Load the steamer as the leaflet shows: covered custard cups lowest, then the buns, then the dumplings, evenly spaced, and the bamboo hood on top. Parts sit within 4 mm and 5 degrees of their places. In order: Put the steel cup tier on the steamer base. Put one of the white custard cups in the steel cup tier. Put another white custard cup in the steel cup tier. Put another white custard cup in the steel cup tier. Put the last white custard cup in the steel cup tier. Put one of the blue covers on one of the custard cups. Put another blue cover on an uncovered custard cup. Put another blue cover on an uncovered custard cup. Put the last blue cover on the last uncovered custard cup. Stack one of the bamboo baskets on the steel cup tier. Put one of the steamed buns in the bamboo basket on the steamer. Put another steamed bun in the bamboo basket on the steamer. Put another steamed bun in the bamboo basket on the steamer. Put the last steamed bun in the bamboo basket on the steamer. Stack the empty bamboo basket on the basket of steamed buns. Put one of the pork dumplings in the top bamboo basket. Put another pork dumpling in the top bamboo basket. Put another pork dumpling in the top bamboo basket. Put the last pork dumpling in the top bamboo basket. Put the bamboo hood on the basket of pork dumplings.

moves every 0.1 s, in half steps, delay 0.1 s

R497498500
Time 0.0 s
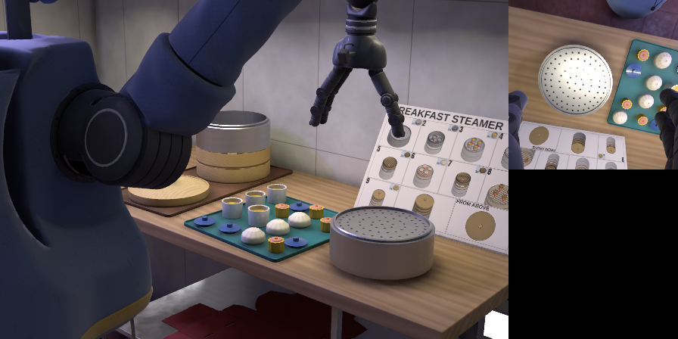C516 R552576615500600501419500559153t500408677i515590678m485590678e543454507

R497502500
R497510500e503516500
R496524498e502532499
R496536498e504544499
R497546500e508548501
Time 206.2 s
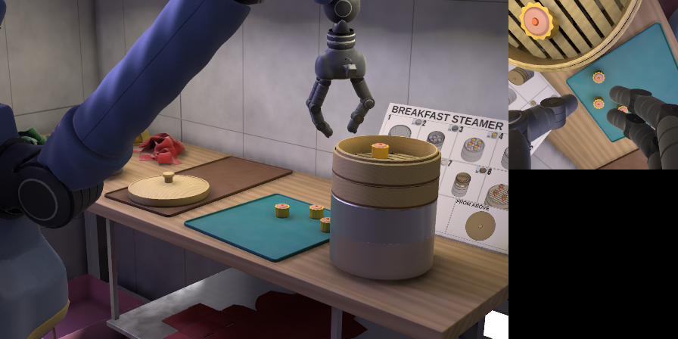C516 R548585647503599511401505487036t500470676i515528678m485528678e496498539

R447574557495504504500
R452578557495502504500
R453580556496502502500
R454582554496504502500
R454582554
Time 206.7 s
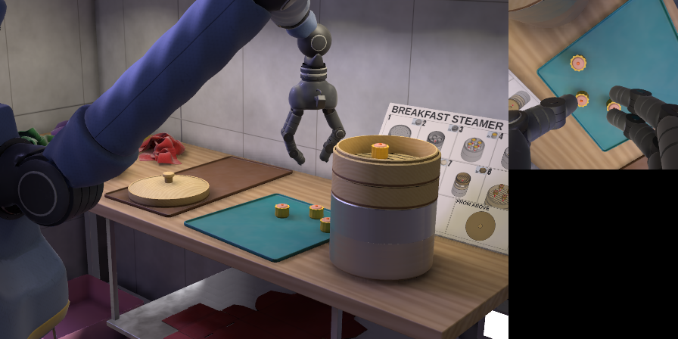C516 R533609665501600503400501491036t500470676i515528678m485528678e506502555

R455582552499504502500
R457580549497504501500
R462568545
R469556537
R477540523502502501500
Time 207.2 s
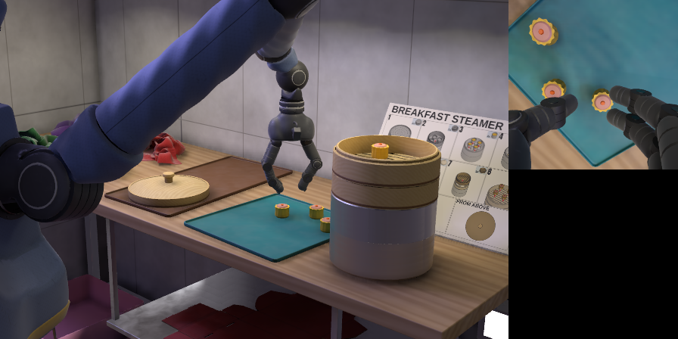C516 R522630679500600500400500494036t500470676i515528678m485528678e512507575

R484524516
R490510508
hold
hold
hold
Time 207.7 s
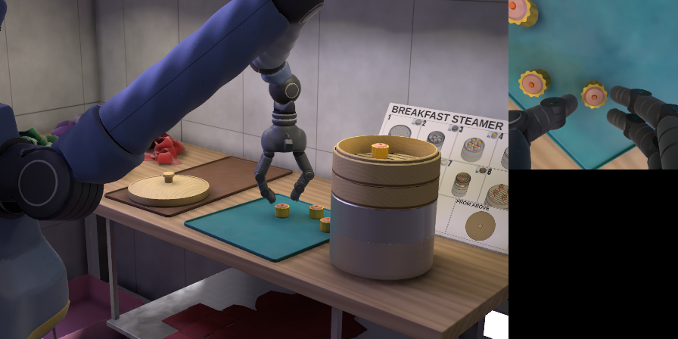C516 R518637683500600500400500495036t500470676i515528678m485528678e514509580

R498506499t500497500i500504500m500504500
R498516499
R498526499i500503500
R497532498
R497528498
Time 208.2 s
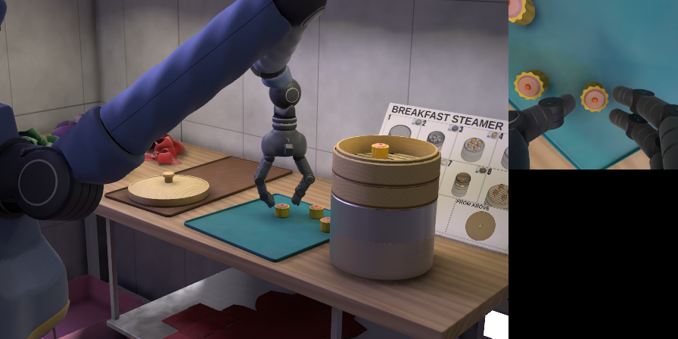C516 R518641683500600500400500495042t500467676i515532678m485531678e516511581

R497520498
R497508498
hold
hold
Rt500504500i500495500m500495500
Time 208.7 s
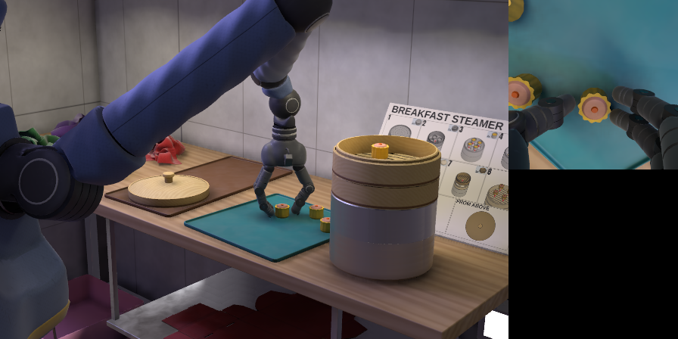C516 R518646683500600500400500495043t500467676i515532678m485532678e518513582

hold
Rm500495500
Rt500504500i500495500m500495500
Rt500504500i500495500m500495500
Ri500495500m500495500
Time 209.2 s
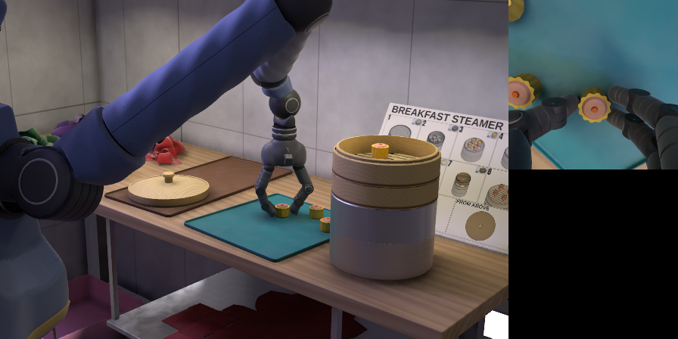C516 R518646683500600500400500495032t500472676i515526678m485526678e518513582

Rt500504500i500495500m500495500
Rt500501500i500499500m500499500
Rt500504499i500498499m500498499
Rt500506498i500496498m500496498
R498490499
R498478499i500495499m500495499
R501456491t500506498
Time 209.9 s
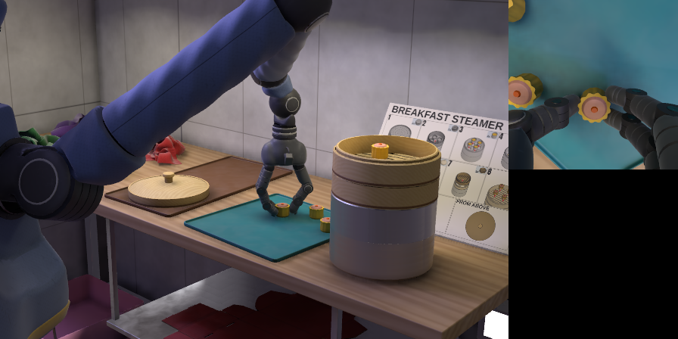C516 R518645683500600500400500495027t500474676i515523678m485523678e517513582

R507434481
R515416467
R520408454
R525406447
R527408444
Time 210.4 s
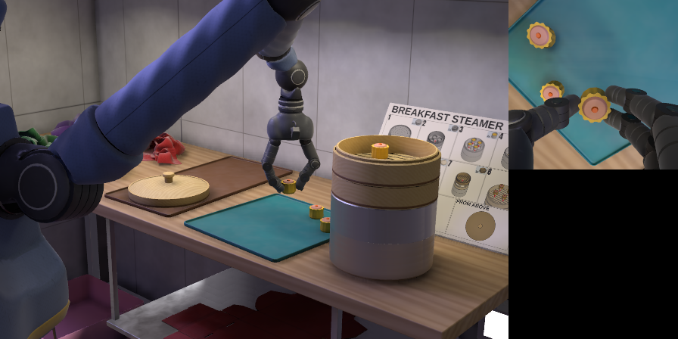C516 R522625675500600501400500494027t500474676i515523678m485523678e512507570

R529408443
R530410441
R530410439498502499500
R531412437
R534416434
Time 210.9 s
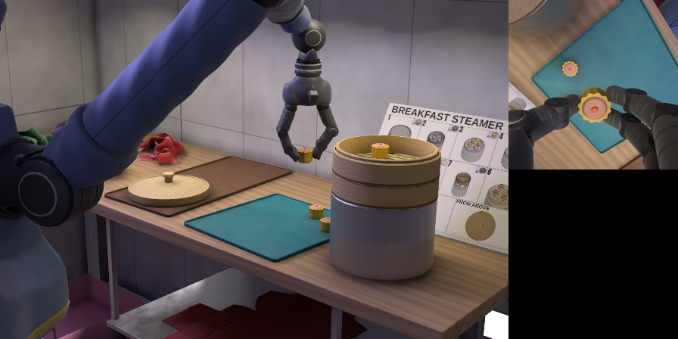C516 R530604661500600502400500495027t500474676i515523678m485523678e503500552

R538420432e452466471
R540424429497502498500
R543432423
R548444419e450466482
R556458414e442460491
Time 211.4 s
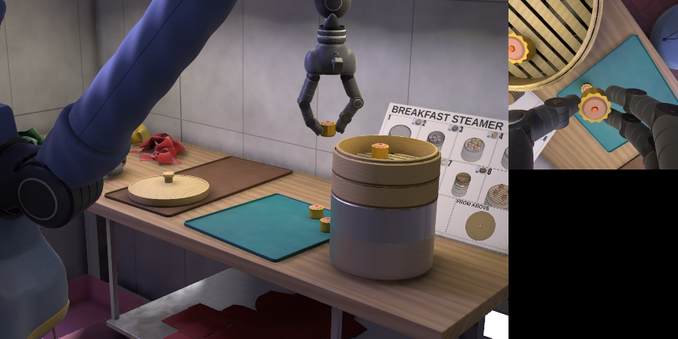C516 R541584642500600501400500496027t500474676i515523678m485523678e490493540

R558470411498502499500e458474489
R560486410
R563498410
R564506412
R557508420497502498500
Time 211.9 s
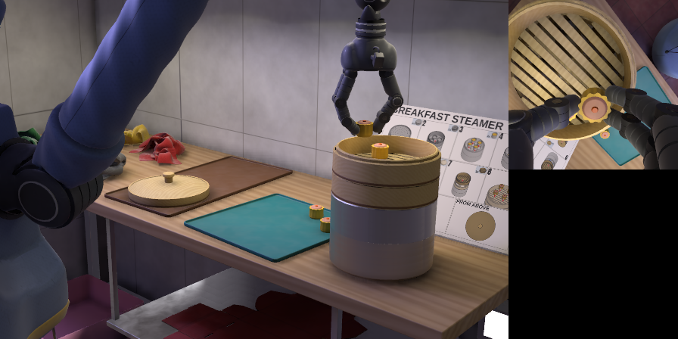C516 R557578618500600501400500497027t500474676i515523678m485523678e481488534

R547510433
R534508451498500499500
R522504467
R511502481
R502498492
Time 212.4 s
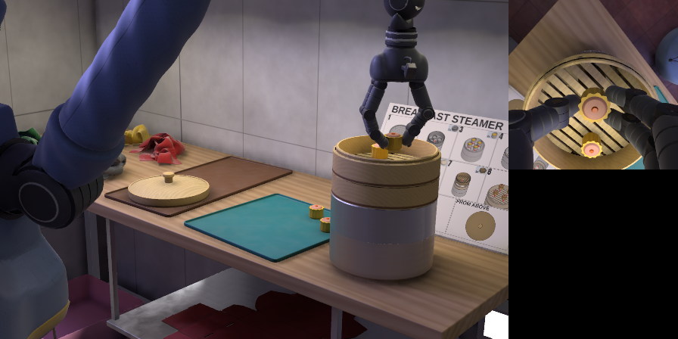C516 R570581601499600501400499497027t500474676i515523678m485523678e482490531

hold
R497496498498500499500
hold
R498500499
R497506498
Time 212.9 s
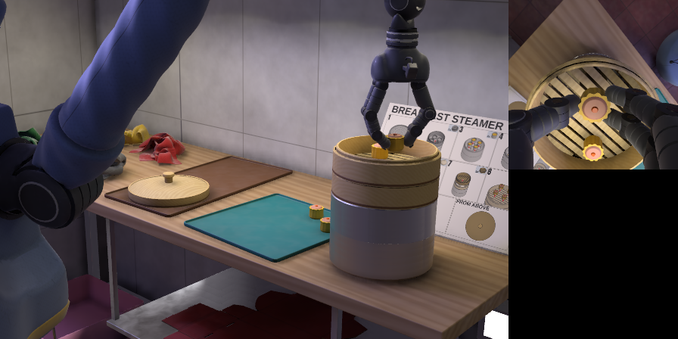C516 R570581601500600500400500497027t500474676i515523678m485523678e481490531

R496516500
R496528500
R497534498
R498534499
R497528501
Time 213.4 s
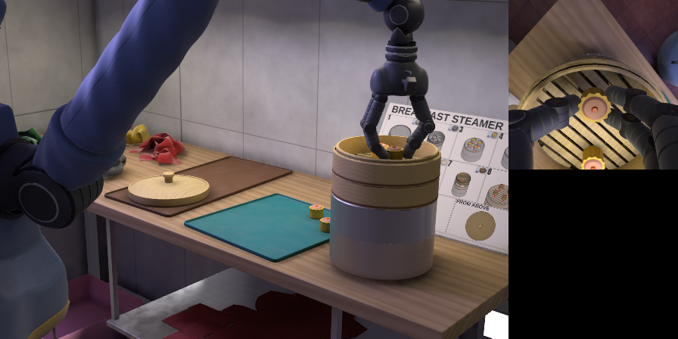C516 R570588601500600500400500497027t500474676i515523678m485523678e484493529

R496518500
R496508500
R497502498
hold
hold
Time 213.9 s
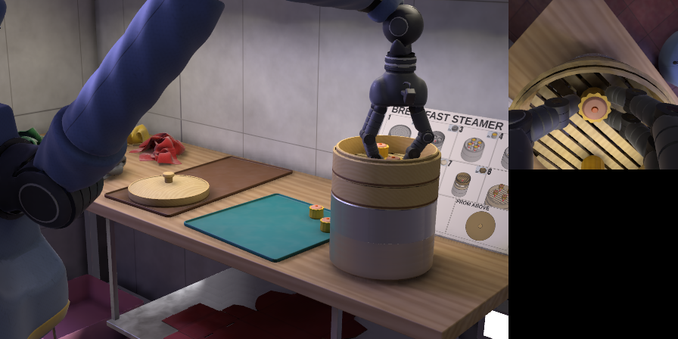C516 R570593601500600500400500497027t500474676i515523678m485523678e486495526

hold
Rt500503499i500497499m500498499
R497494501t500499500i500499500m500499500
Rt500498500i500502500m500502500
R497492498t500497500i500503500m500503500
R496484500500502500500t500497500i500504500m500504500
R492470505500504500500t500498500
R483454518501508498500t500499500i500503500m500503500
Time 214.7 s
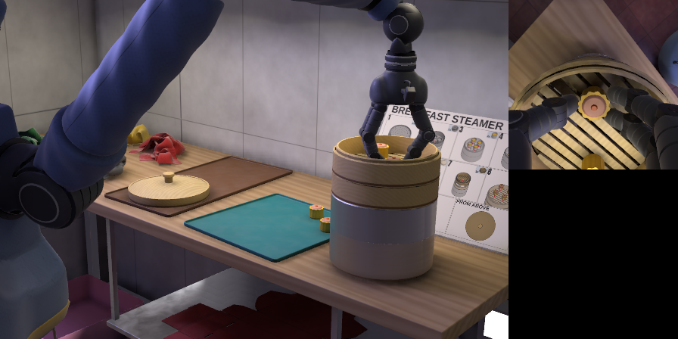C516 R570592601500600500400500497032t500471676i515525678m485525678e486495527

R472444535501514498500
R458446554503518499500
R448456571503522499500
R446468579503526499500
R444480586503528499500
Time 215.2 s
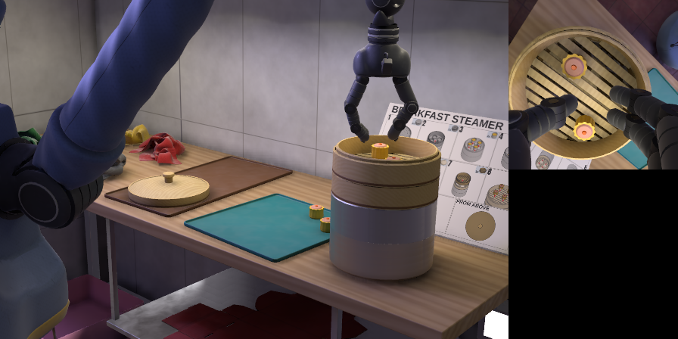C516 R562579613501600501401501512036t500470676i515529678m485528678e482490531

R443496587503530499500
R446508587505532499500
R449522586505534499500
R453534583504534500500
R459548580506534501500
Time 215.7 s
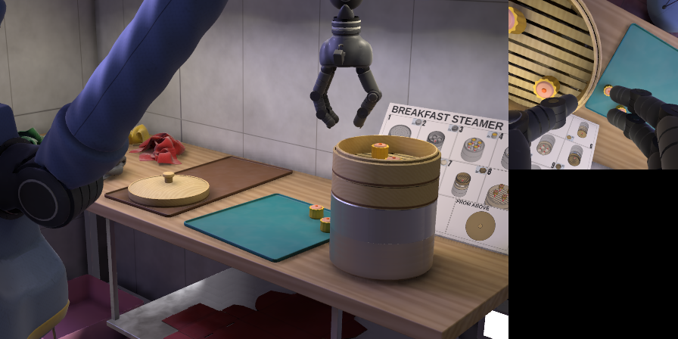C516 R548579637504600503409502540036t500470676i515529678m485528678e488492538

R467560576506536501500
R475572569506536501500
R482578566507534500500e557546529
R487582557507532500500
R490586552507532500500
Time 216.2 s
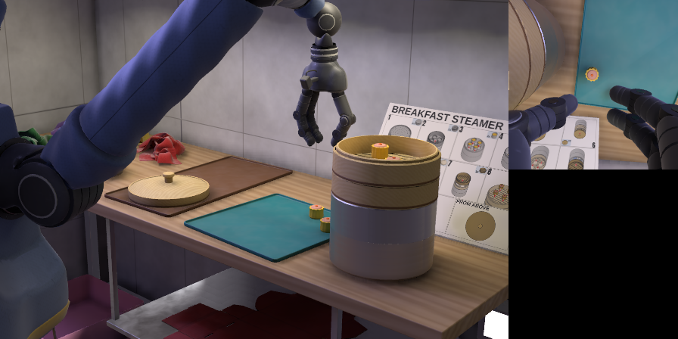C516 R540597657505600505427500568036t500470676i515529678m485528678e502500548

R494588552507530500500
R498590550507528500500
R497588547506526501500
R498584546506524501500
R499574541504518500500
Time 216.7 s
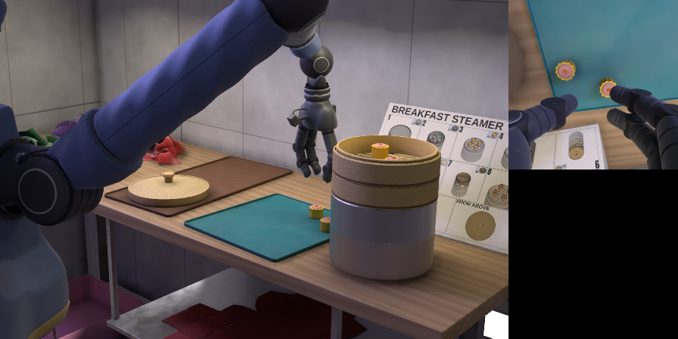C516 R539621672506600508448497585036t500470676i515529678m485528678e515511559

R497560533505512499500
R498540522505508499500
R499526513504506500500
R499512506
hold
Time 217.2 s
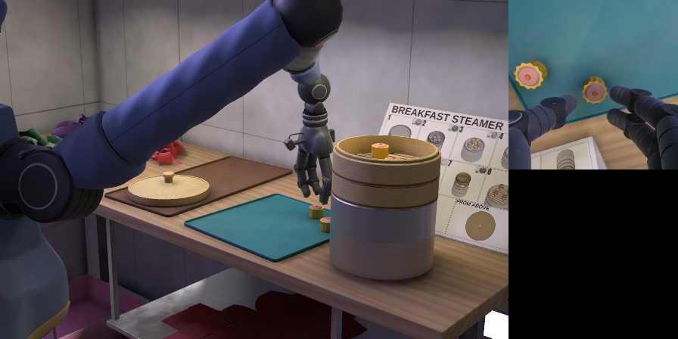C516 R539635680507599509458494591036t500470676i515529678m485528678e521518567

hold
R497504498t500497501i500503500m500504500
R496516500
R497530498t500497500
R497536498
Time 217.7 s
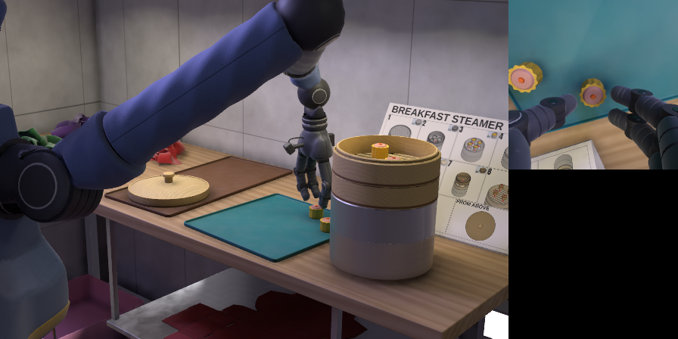C516 R539638681507599510459493591040t500468677i515531678m485531678e522520567

R497532498
R498520499
R497508498
hold
hold
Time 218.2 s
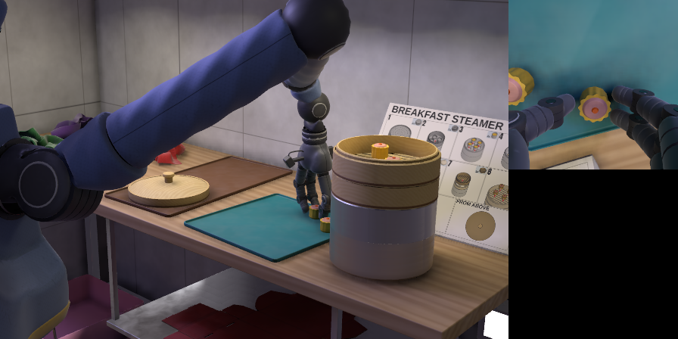C516 R539646681507599510459493591043t500467677i515532678m485532678e524523569

hold
Rt500505500i500494500m500494500
hold
Ri500494500
Rt500505500i500494500m500494500
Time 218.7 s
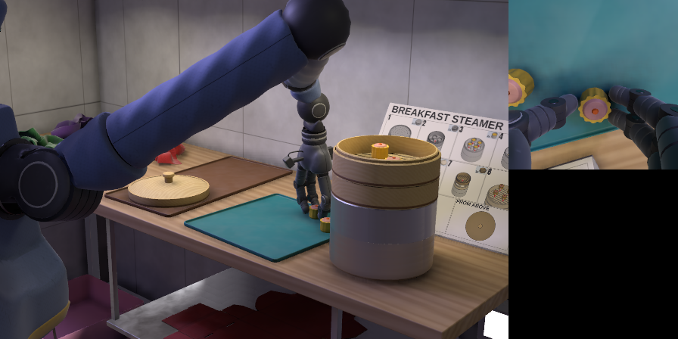C516 R539646680507599510459493591036t500470676i515528678m485529678e524523568

Rt500505500i500494500m500494500
Rt500505500i500494500m500494500
Rt500501499i500498499m500498499
Rt500504498i500497498m500497498
Rt500506498i500495498m500495498
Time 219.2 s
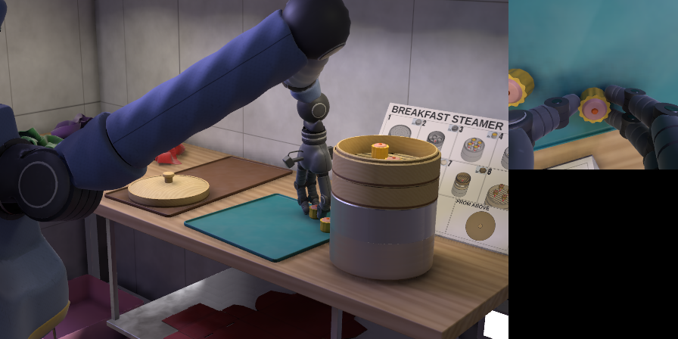C516 R539646680507599510459493591028t500473677i515523679m485524679e524523568

hold
R498488499i500496499m500496499
R498474499
R500454496
R502430489501500498500
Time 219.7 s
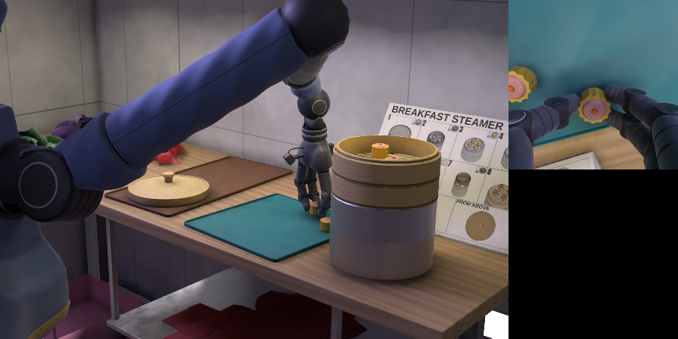C516 R539643680507599510459493591027t500474676i515522678m485523678e524522568

R507412476502502497500
R512402465502504497500
R517400456504508498500
R520400454504508498500
R521400452504508498500
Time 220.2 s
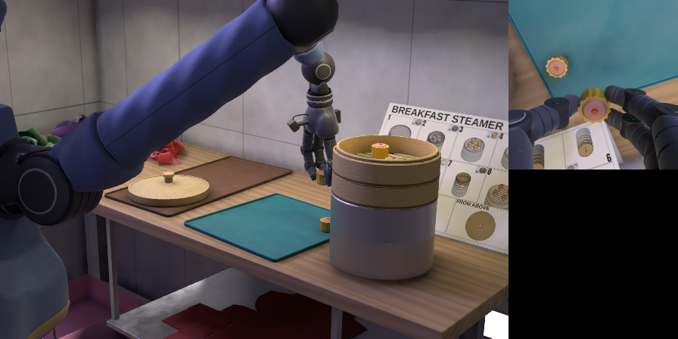C516 R543619672509599514462491592027t500474676i515522678m485523678e518516555

R521400452501510498500e462466454
R523402451501510498500e441442462
R524404449504510498500e439446461
R527406444504510498500
R535414437503512499500
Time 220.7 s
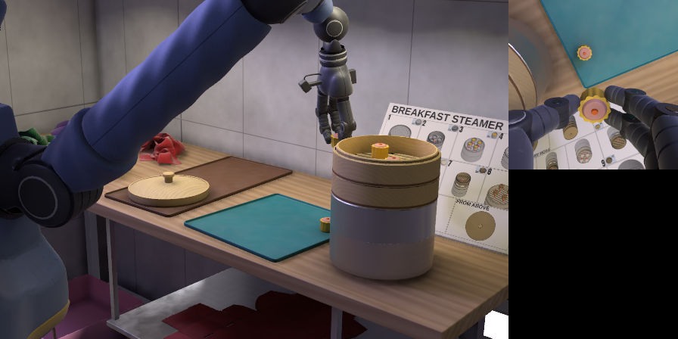C516 R549595660512598516469488594027t500474676i515522678m485523678e505506540

R544428433503510499500
R551442426503510499500e475496457
R558460418503510499500e460482462
R560478415503510499500e463486464
R563490414503510499500e485506463
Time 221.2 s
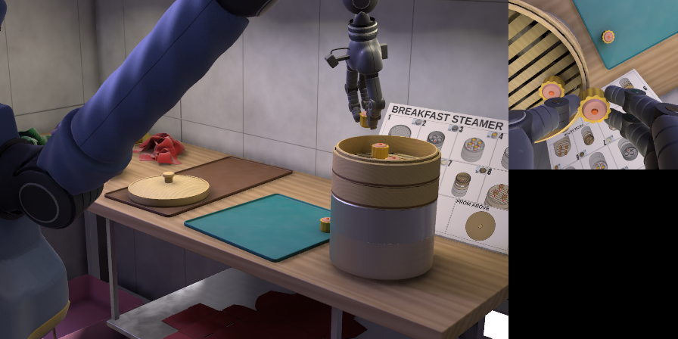C516 R564578638514597520479483596027t500474676i515522678m485523678e495502528

R565502415503508499500e500520465
R559508421500506500500
R549506434500504500500
R535504453500504500500
R521502468
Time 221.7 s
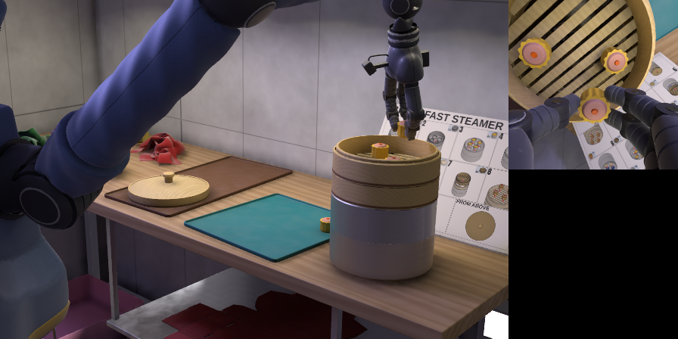C516 R580579618513597522485480597027t500474676i515522678m485523678e492505519

R511500481
R502498492
hold
hold
R495504501497500501500
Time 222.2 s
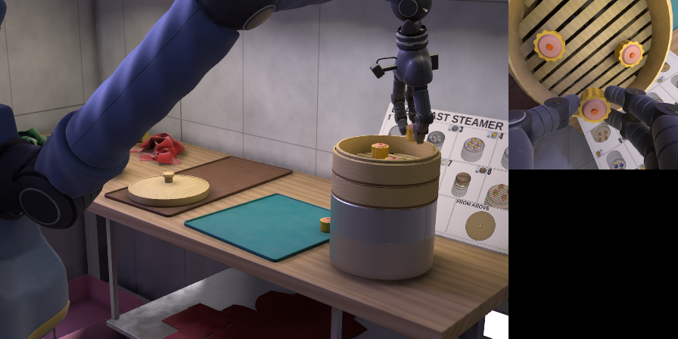C516 R582580615514597521486481597027t500474676i515522678m485523678e492506517

R493512500495500501500
R495524501489502503500
R496534502484502504500
R496540502485500505500
R497536501488500504500
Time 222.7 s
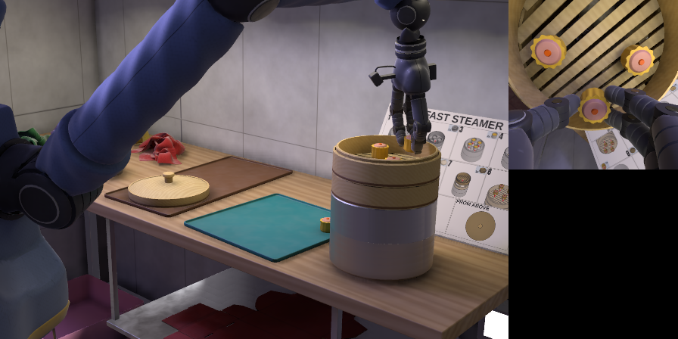C516 R582587615511599511487490599027t500474676i515522678m485523678e494503524

R498526496
R497516498
R496506500
hold
hold
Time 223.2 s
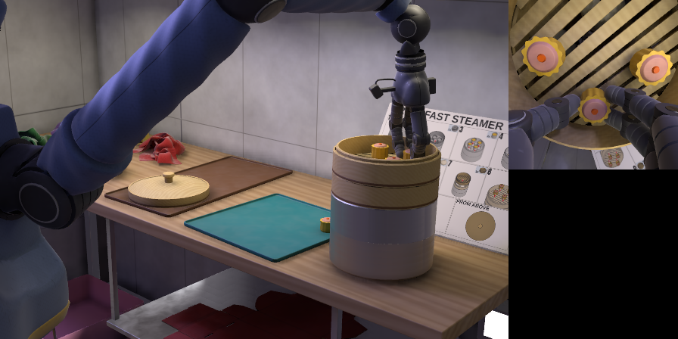C516 R582593615509599508487494599027t500474676i515522678m485523678e497504527

hold
Rt500505498i500497499m500497499
R497494498t500502500i500499500m500499500
Rt500499500i500501500m500501500
R498492499t500498500i500502500m500502500
R496484500t500496500i500504500m500504500
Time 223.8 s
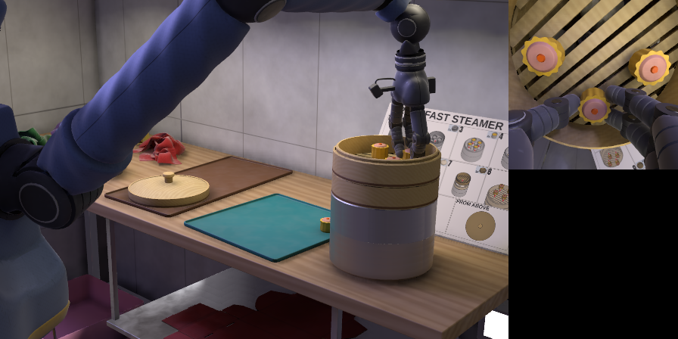C516 R582592615509599508487494599029t500473677i515523678m485524678e496504528

R490470501501500498500
R472456504502500497500t500498500i500503500m500503500
R450446510503500495500i500503500
R429446521t500501500e469480486
R417454534e473478498
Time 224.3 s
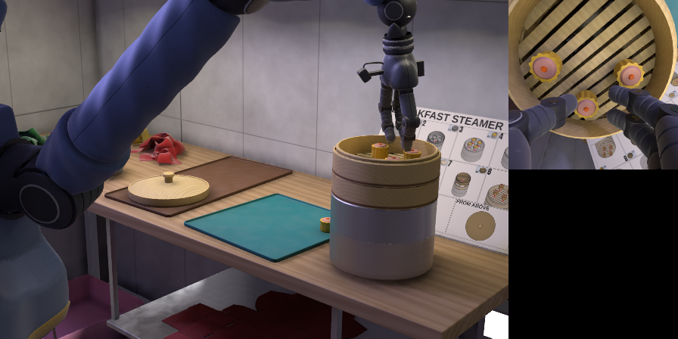C516 R574583617512599509487492599036t500469677i515528678m485528678e492501525

R411468547498502503500e484478516
R412482554494502506500
R413496560493502508500
R415508561495502509500
R421528558495502509500
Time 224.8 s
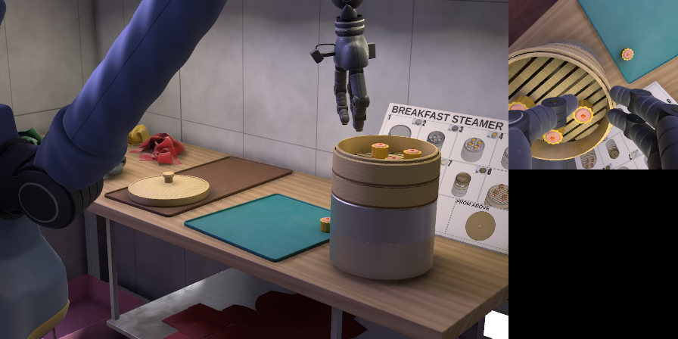C516 R551578631510599505489496599036t500470677i515529678m485528678e486493530

R433548558496502507500
R451570555499504506500
R467584548499504506500e556532531
R483592541500502507500e559538533
R495596536501502505500
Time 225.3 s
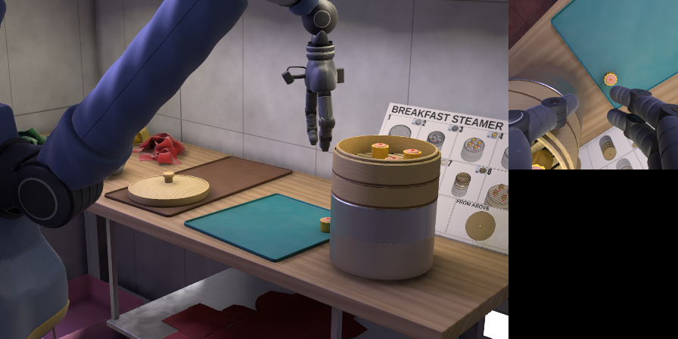C516 R538592645506600501492499600036t500470677i515529678m485528678e494496540

R505600531500502504500
R511600528500502504500
R514598527
R516594524501502503500
R516582516
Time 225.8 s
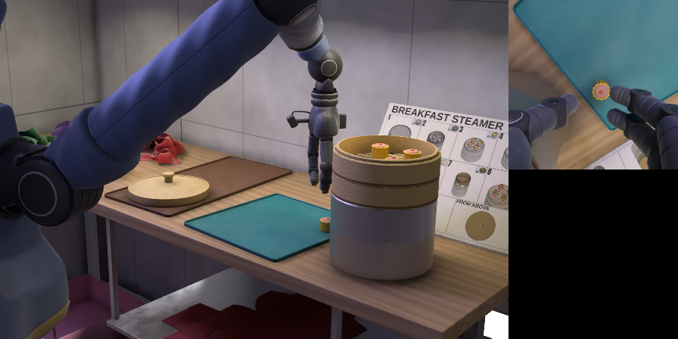C516 R540622654501600500493500600036t500470677i515529678m485528678e509507550

R515566514
R511548509502500501500
R506532506
R501514503
hold
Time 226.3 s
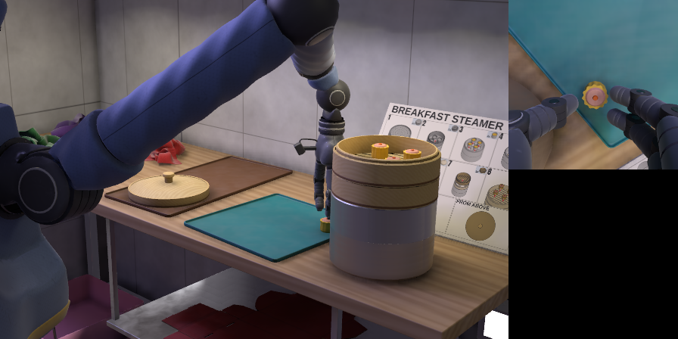C516 R544637658499600500494500600036t500470677i515529678m485528678e518515556

R498496499
hold
hold
hold
R496504500t500496500i500503500m500504500
R496514500e506508506
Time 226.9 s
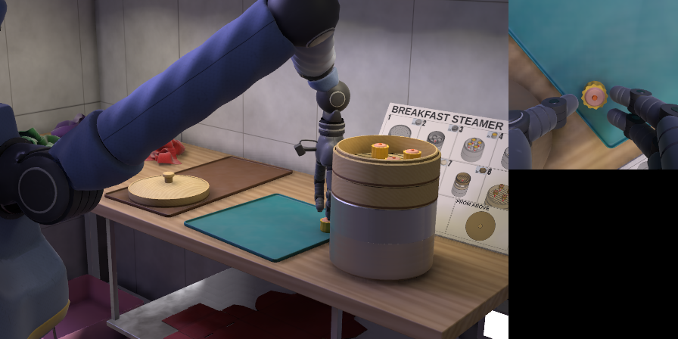C516 R544637658500600500494500600036t500470677i515529678m485529678e518516556

R498526499m500503500
R498534499
R498530499
R497518498
R497506498
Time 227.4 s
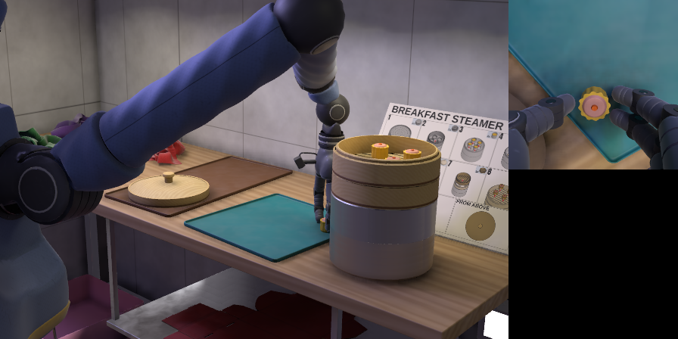C516 R544645658499600500494500600043t500467677i515532678m485532678e520519557

hold
R497498501
hold
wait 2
Rt500505500i500494500m500494500
hold
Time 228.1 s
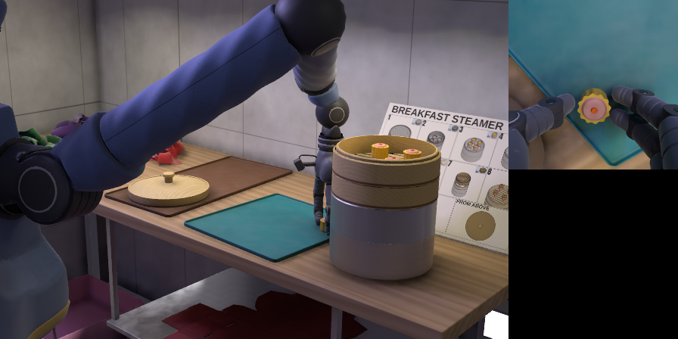C516 R544646658500600500494500600043t500467677i515532678m485532678e521520557

Rt500505500
Rt500505500i500494500m500494500
Rt500505500i500494500m500494500
Rt500505500i500494500
Rt500501499i500499499m500499499
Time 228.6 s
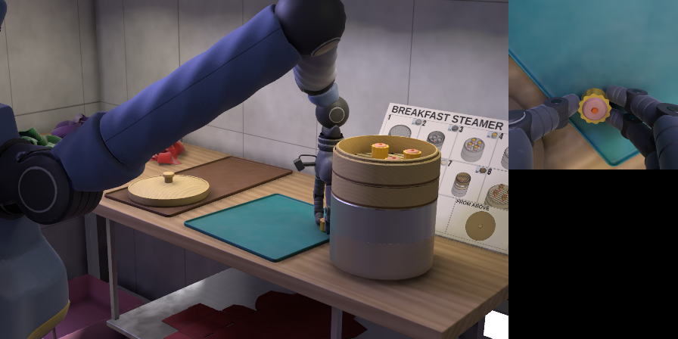C516 R544646658500600500494500600029t500473677i515524679m485524679e521520557

Rt500504498i500497498m500497498
Rt500507498i500495498m500495498
Rt500507498
R497488498
R497474498
R497452498
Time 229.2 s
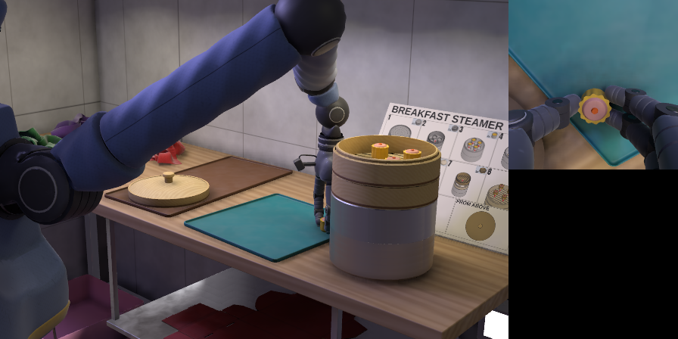C516 R544646658499600500494500600027t500474676i515523678m485524678e521520557

R493426496
R488406493499500497500
R482394487
R482390480498502499500e452448483
R483388474
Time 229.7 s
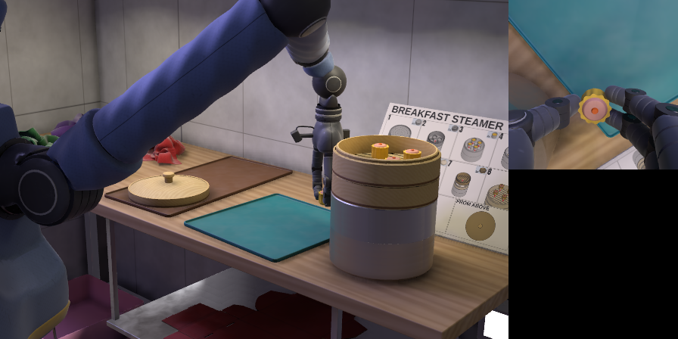C516 R542626656501600500494500600027t500474676i515523678m485524678e513510552

R487390471497502501500
R491392464
R497394459
R501396452500502500500
R510406441
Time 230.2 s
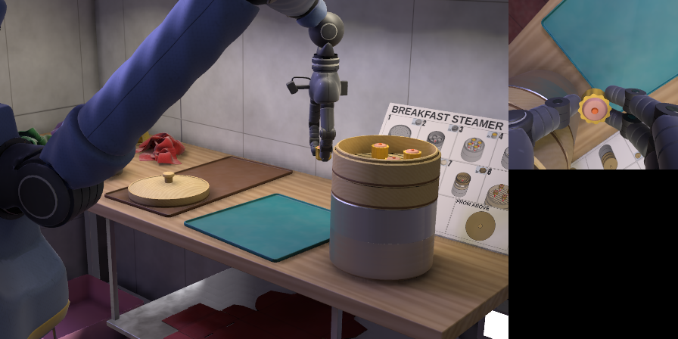C516 R539597647501600500495500600027t500474676i515523678m485524678e498497544

R520420428499502502500e445464474
R533442417e431456482
R543468409e444468481
R543490412497502501500e474492473
R542504425500502500500e495508474
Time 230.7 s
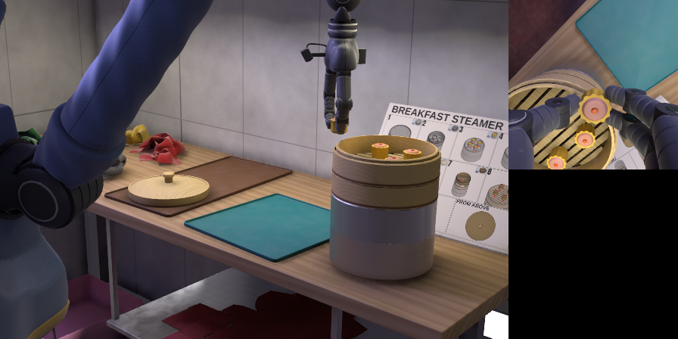C516 R546579627500600500497500600027t500474676i515523678m485524678e481488535

R535510442e502510480
R519508460
R508502479498500499500
R501500491
hold
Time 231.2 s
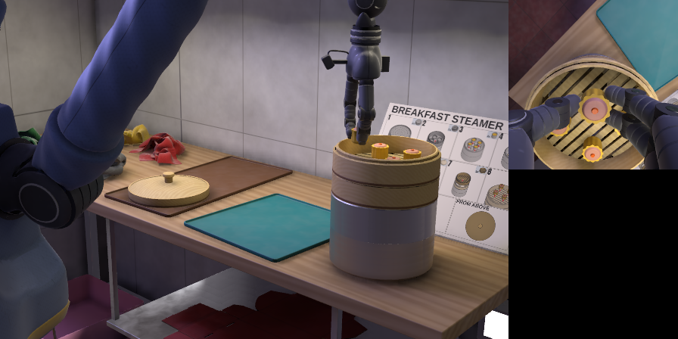C516 R555581613500600501498499600027t500474676i515523678m485524678e480490529

R498498499498500499500
hold
R496500500
R496504500
R496516500
